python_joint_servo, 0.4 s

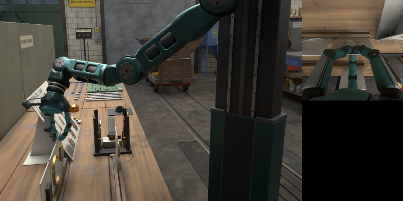R joints 67 46 50 40 -95 94, 357 -463 152, 0 0 -100, -92 -40 0, 5, tips 0 -11 153, 8 5 153, -11 6 154. Torso joints 786. Base. Camera 840 472 517, -69 -68 -23, -70 72 -1
arm.servo_j([1.163, 0.806, 0.874, 0.702, -1.653, 1.638])
arm.gripper.move(0.005)
arm.move_thumb(0.000, -0.011, 0.153)
arm.move_index(0.008, 0.005, 0.153)
arm.move_middle(-0.011, 0.006, 0.154)
torso.move(0.786)
base.move(0.000, 0.000, 0.000)

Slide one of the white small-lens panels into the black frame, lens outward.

arm.servo_j([1.163, 0.805, 0.875, 0.702, -1.653, 1.639])
arm.gripper.move(0.040)
arm.move_thumb(0.000, 0.020, 0.132)
arm.move_index(-0.028, -0.016, 0.119)
arm.move_middle(0.029, -0.016, 0.117)
